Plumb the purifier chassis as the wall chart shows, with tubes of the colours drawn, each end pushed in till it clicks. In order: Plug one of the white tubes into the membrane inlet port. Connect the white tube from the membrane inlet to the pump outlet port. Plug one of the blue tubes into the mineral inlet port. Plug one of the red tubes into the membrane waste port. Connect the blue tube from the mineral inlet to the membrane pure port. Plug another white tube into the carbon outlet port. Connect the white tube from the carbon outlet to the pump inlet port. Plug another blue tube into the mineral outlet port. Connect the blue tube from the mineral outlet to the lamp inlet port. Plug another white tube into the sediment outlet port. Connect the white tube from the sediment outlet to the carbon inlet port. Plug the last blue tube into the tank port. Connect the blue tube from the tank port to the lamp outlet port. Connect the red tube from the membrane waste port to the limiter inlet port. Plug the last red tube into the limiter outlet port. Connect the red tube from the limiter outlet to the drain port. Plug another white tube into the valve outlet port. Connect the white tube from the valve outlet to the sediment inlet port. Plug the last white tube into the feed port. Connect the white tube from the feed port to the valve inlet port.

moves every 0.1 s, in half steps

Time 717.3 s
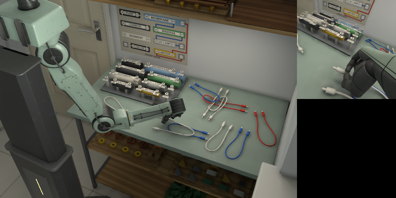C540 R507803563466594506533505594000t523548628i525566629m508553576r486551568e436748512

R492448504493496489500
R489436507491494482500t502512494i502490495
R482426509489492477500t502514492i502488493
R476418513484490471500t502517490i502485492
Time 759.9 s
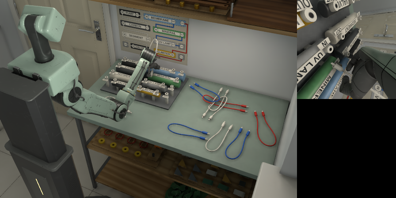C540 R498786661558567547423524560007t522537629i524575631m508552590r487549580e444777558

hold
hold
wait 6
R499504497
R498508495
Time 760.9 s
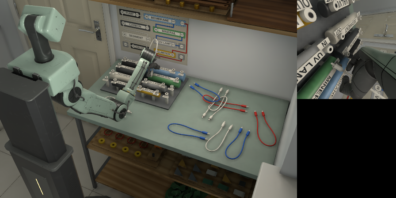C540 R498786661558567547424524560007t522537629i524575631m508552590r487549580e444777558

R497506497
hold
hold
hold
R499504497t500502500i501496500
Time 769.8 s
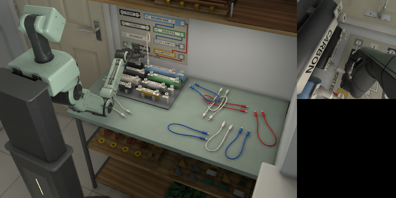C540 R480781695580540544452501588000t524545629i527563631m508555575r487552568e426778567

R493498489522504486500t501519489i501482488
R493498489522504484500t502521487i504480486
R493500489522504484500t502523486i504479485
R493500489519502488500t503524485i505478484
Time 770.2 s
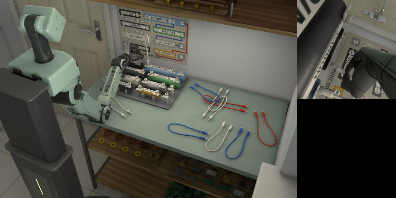C540 R479780693585525546454491588000t523546629i525563630m508555575r487552568e422784560

R492500493509500499500
R493500496496498511500
R494498498490498518500t503522486i505479485
R492498497489498520500t502518489i504483489r500501499
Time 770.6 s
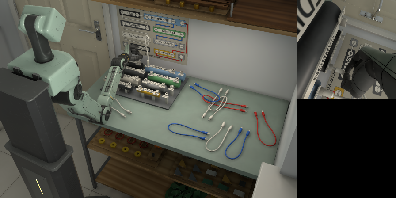C540 R478780692582533547454489588000t523546629i525563630m508555575r487552568e422784560

R491498497491498520500t502520488i504481487
R493500496492498518500t503523486i505479485
R494500498494498511500t503524485i505478484
hold
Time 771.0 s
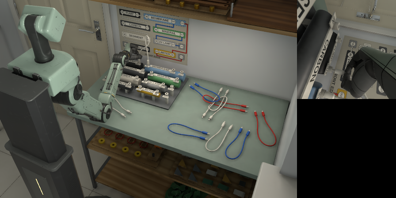C540 R477780691578543546454489588000t523546629i525563631m508555575r486552567e423783561

Rr500499501
hold
R496502499
R496508499
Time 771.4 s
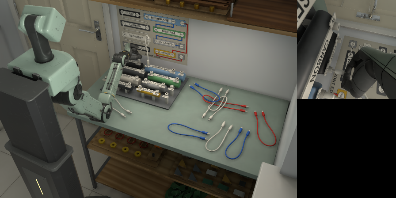C540 R476780691578543546454489588000t523547629i525563631m508555575r487552568e423783562

R499516497
R499524497
R498530499
R499528502
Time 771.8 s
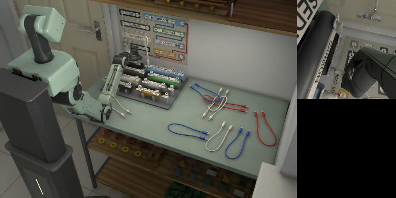C540 R477782691578542547454488588000t523547629i525563631m508555575r487552568e423783561

R499530502
R498532499
R496534499
R494528498
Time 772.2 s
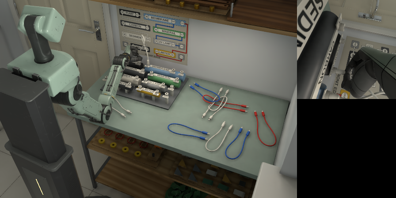C540 R477783691578542547454488588000t522547628i525563631m508555575r487552568e423783560

R494528498
hold
R496526501
R496518501
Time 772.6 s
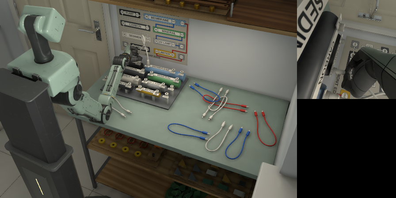C540 R476783691578543547454488588000t522547629i525563631m508555575r487552568e423784560

R496508501
R496504501
R496500501
hold
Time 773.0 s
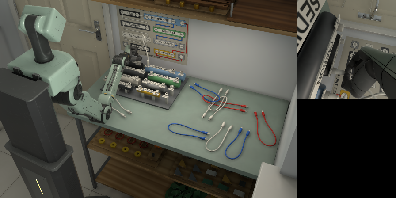C540 R476783691577543546454489588000t522547629i525563631m508555575r487552568e423783561

R498500499
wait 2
Rt503520487i504481486m500499502r500500501
R498502499t502507495i502494494m500501504r500498505
Rt501493499i499510499m500497510r500497508
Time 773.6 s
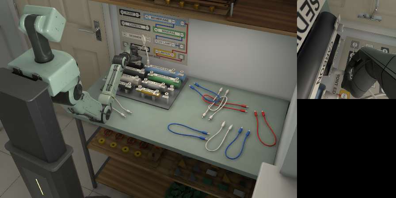C540 R476783691577543546454489588000t522546628i526564630m508554578r487550571e423783561

Rt500486502i497516500m500499508r500499506
Rt500485503i496515500m500500507r500499507
Rt500491501i498508501m500500506
Rt500498499i500502500
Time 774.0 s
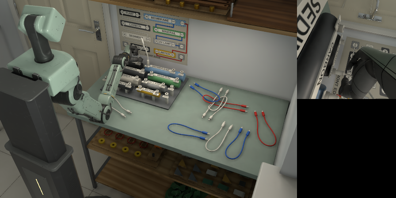C540 R476783691577543546454489588016t522532629i523580631m508553589r487548579e423783561

R503498499t500501499i500499500
hold
Rt500501500
R498498499
R493496496
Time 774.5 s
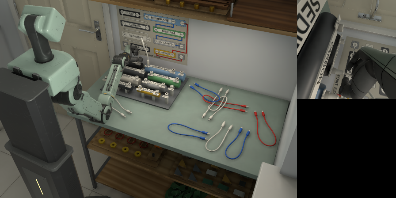C540 R476783691578543546454489588014t522533629i523579631m508552590r487548579e423783560

R486492491499502502500
R483488488
R482480483501504504500
R481474475499506508500
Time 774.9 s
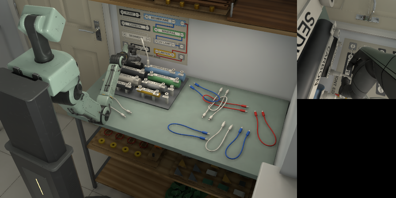C540 R473780688577545545455488589014t522533629i523579631m508552590r487548580e421785559

R488464466499510515500
R500460458499514521500
R521458452500516525500
R543458449499520527500
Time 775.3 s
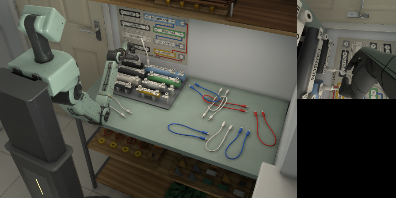C540 R472772679574556538466483592014t522533629i523579631m508552590r487548580e422785558

R560460449498522529500
R572464451498522531500
R581468454498524531500
R587468456500524532500
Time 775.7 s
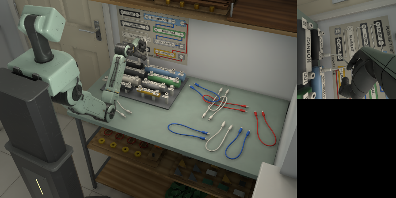C540 R487765667565572526486478596014t522533629i523579631m508552590r487548580e430781562

R591472457498524529500
R595474458498524529500
R596476461498524529500
R598478462499526527500
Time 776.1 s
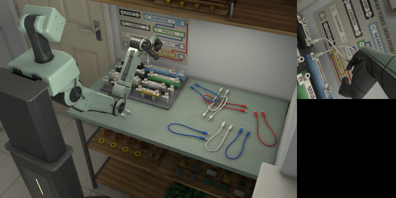C540 R507760658550585515509478597014t522533629i523579631m508552590r487548580e444773565

R598480462499526527500
R599480464499526527500
R598478466500526525500
R596480465498526525500
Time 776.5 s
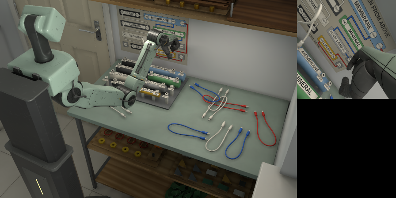C540 R528756649534594506532483593014t522533629i523579631m508552590r487548580e459761566

R596482465498526525500
R596484467499528523500
R593488470499528521500
R588490473499528521500
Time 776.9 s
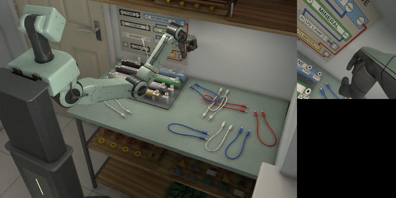C540 R548753642516599499553492584014t522533629i523579631m508552590r487548580e473745566

R581494473500526519500
R571498478499524516500
R561504483499522515500
R546506488499518510500
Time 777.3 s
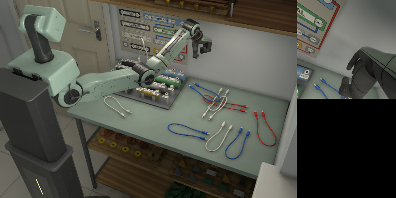C540 R563753637500600496568503573014t522533629i523579631m508552590r487548580e483727565

R533512490500514506500
R523518495501508503500
R513520498500504500500
R506512500
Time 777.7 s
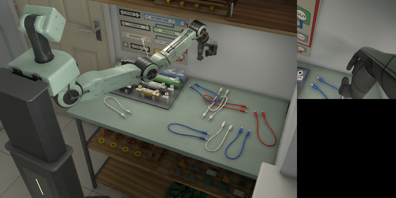C540 R569756635495600496573506568014t522533629i523579631m508552590r487548580e486721564

hold
hold
hold
hold
hold
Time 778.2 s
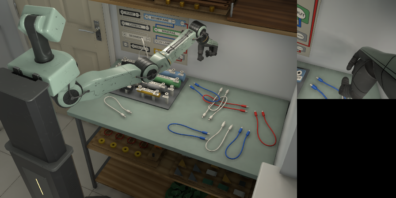C540 R569757635496600496573506568014t522533629i523579631m508552590r487548580e486721564

Re500504500
Re501508503
hold
Re501508503
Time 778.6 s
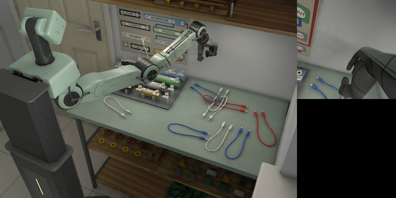C540 R569757635496600496573506568014t522533629i523579631m508552590r487548580e486722564

R500496500e503510503
Re503512503
Re503508503
Re503508503
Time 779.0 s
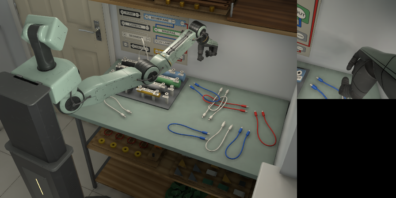C540 R569757635496600496573506568014t522533629i523579631m508552590r487548580e487725565

Re503510503
Re503510503
Re503508503
Re501508503
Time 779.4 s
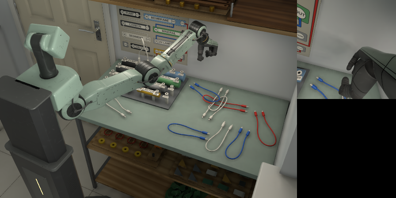C540 R569757635496600496573506568014t522533629i523579631m508552590r487548580e487727565

Re501506503
Re501504503
Re502502501
Re499502502
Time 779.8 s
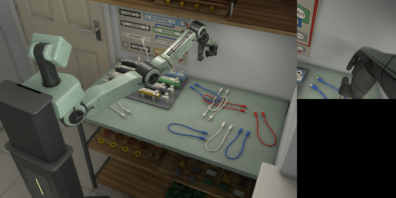C540 R569757635496600496573506568014t522533629i523579631m508552590r487548580e488728566

hold
hold
hold
hold
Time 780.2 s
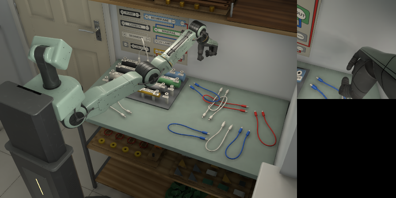C540 R569756635496600496573506568014t522533629i523579631m508552590r487548580e488728566

Re498502499
Re497498501
Re498498499
Re499494497
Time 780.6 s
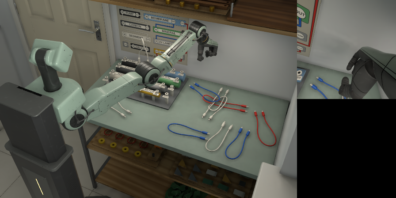C540 R569757635496600496573506568014t522533629i523579631m508552590r487548580e488728566

Re496490499
Re494486498
Re495484496
R499500502e495486496
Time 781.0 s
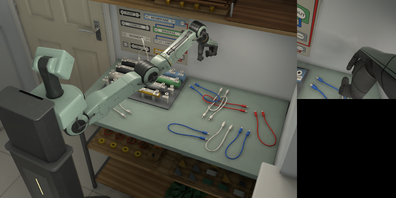C540 R569757635496600496573506568014t522533629i523579631m508552590r487548580e487725565

Re495486496
R500502500e497490497
Re499494497
hold
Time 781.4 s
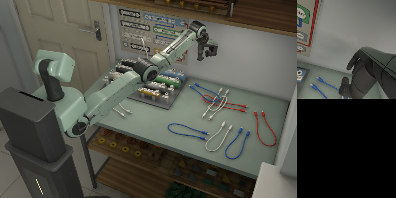C540 R569757635496600496573506568014t522533629i523579631m508552590r487548580e486723564

hold
R500512500
R500528500
R500552500503500503500
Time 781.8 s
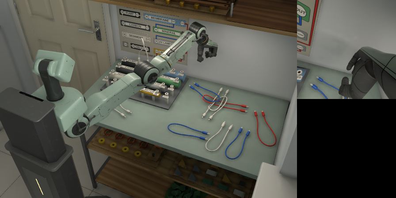C540 R569759635496600496573505568014t522533629i523579631m508552590r487548580e487729565

R500568500506502506500
R500588500511502510500
R498598499516504514500
R499602497518504517500
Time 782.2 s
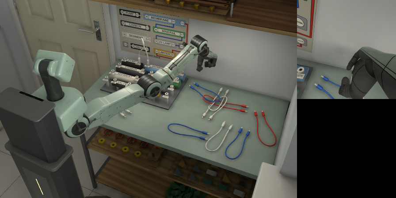C540 R569777635489599505574505567014t522533629i523579631m508552590r487548580e489749563

R498598499518504517500
R498584499513502511500
R498568499507502504500
R497550501
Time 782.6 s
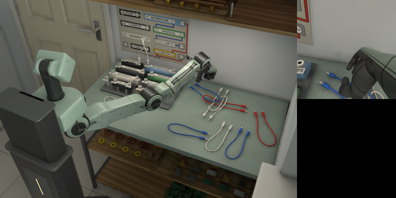C540 R568796636481597514575505566014t522533629i523579631m508552590r487548580e489763559

R498536499
R500516500
R500506500
hold
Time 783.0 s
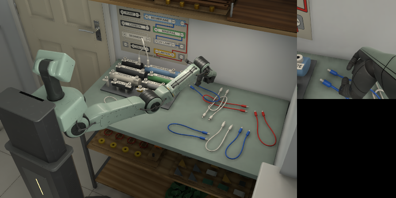C540 R568801636481597514575505566014t522533629i523579631m508552590r487548580e489766559

hold
R497510508501500503500t500503500i500497500
R495522515501498503500t500504500i501495500
R494532519t500504500
